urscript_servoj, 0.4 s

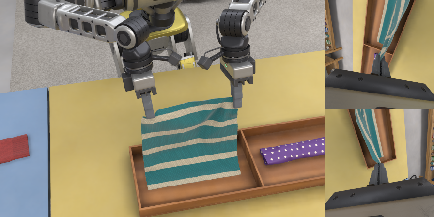R joints 125 41 -109 84 -77 80 -41, 550 -223 217, 36 5 -93, 92 -15 35, 2. L joints 122 0 -114 54 -66 78 -50, 586 0 207, 36 0 -93, -92 15 -35, 2. Torso joints 278. Base. Camera 1155 -414 973, -61 23 -76, 35 94 0
servoj([2.1822, 0.7175, -1.8957, 1.4681, -1.3353, 1.3989, -0.7182]) # right
rq_move(250) # right
servoj([2.1255, -0.0038, -1.9924, 0.9400, -1.1561, 1.3529, -0.8645]) # left
rq_move(251) # left
set_torso([0.278])
set_base([0.000, 0.000, 0.0000])

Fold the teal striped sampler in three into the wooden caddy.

servoj([2.0969, 0.7253, -1.9277, 1.4831, -1.4638, 1.2435, -0.6966]) # right
rq_move(245) # right
servoj([2.0537, -0.0160, -2.0389, 0.9458, -1.2465, 1.2014, -0.8224]) # left
rq_move(255) # left
